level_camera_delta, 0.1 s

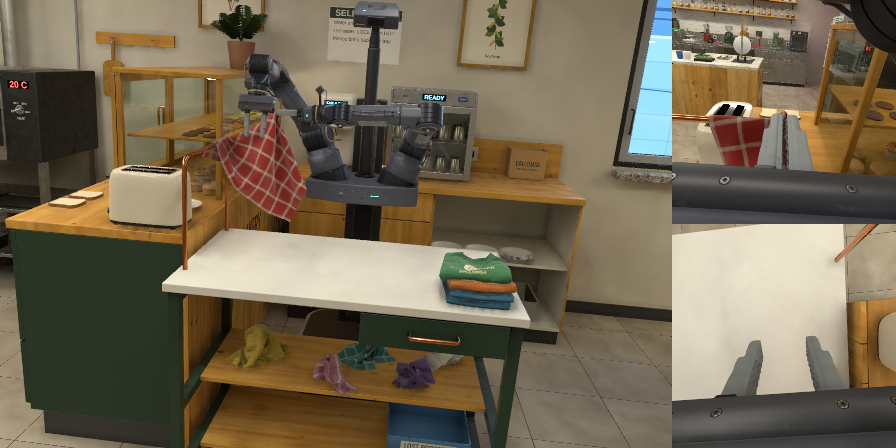R -252 244 1935, -3 97 -26, -99 0 12, 41. L -189 195 2187, -99 3 13, 13 0 99, 3. Base. Camera 1452, 2 27 96, 100 -6 0

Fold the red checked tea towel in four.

R498500500500500500500 L498500500500500500503 B500499500
